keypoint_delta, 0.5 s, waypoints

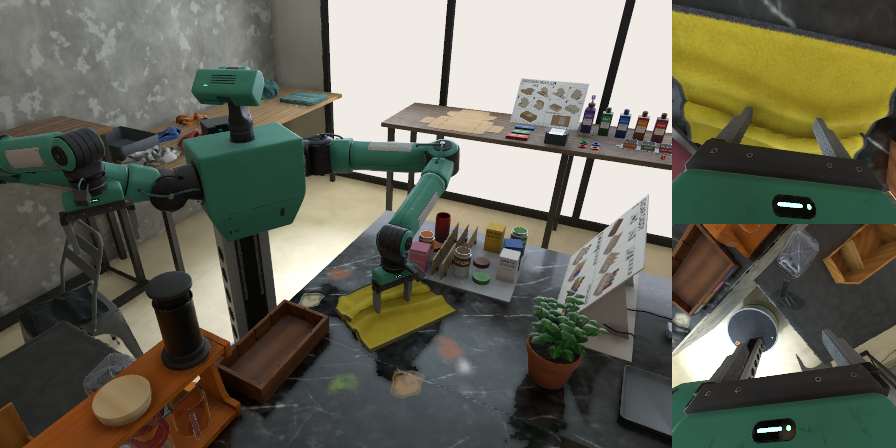R -511 508 859, 0 100 0, -87 0 -49, 110. L 134 837 1033, 0 100 0, -87 0 -49, 90. Base. Camera 863, -1 49 87, 100 3 0

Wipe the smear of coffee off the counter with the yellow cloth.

R500501499 L499511500501500499501500499 B499500500
